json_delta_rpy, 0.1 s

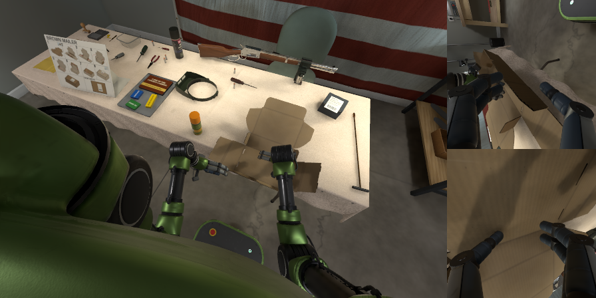R 544 -16 776, 34 43 -84, -16 90 40, 60, tips 0 -39 146, 12 38 147, -12 38 146. L 373 167 796, 20 -82 -54, 1 55 -83, 61, tips 0 39 146, 12 -38 147, -12 -38 147. Base. Head 24 60. Camera 90 29 1563, 46 20 -87, 41 -91 0

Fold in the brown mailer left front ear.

{"right": {"grip": 0.67}, "left": {"position": {"x": 9.3, "y": 0.2, "z": 6.8}, "rotation": {"roll": 1.4, "pitch": -2.4, "yaw": -1.7}}}
